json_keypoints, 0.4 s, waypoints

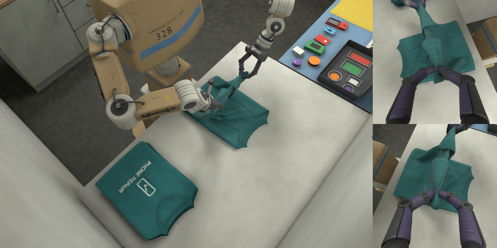R 383 -93 174, -10 57 -82, 97 24 5, 3, tips 0 -7 143, 0 12 143. L 391 98 176, -10 -57 -82, -97 23 -4, 2, tips 0 14 145, 0 -5 146. Base. Camera 778 -616 1163, -37 33 -87, 74 66 -6
{"right": {"points": [394.8, -161.2, 272.1, 372.3, -95.8, 173.4, 394.1, -90.5, 174.5], "thumb": [0.0, -7.0, 143.3], "index": [0.0, 12.1, 143.4]}, "left": {"points": [402.1, 165.9, 274.1, 379.7, 100.3, 175.5, 401.4, 95.2, 176.5], "thumb": [0.0, 13.6, 145.1], "index": [0.0, -5.3, 145.6]}, "base": [0.0, 0.0, 0.000]}

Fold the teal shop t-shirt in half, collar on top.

{"right": {"points": [421.8, -161.3, 238.1, 399.7, -95.9, 139.4, 419.4, -92.5, 139.3], "thumb": [0.0, 13.9, 130.9], "index": [0.0, -18.2, 126.1]}, "left": {"points": [429.6, 163.1, 239.0, 406.8, 97.9, 140.4, 426.5, 94.5, 140.1], "thumb": [0.0, -12.0, 131.0], "index": [0.0, 30.5, 120.3]}, "base": [0.2, -0.1, 0.000]}
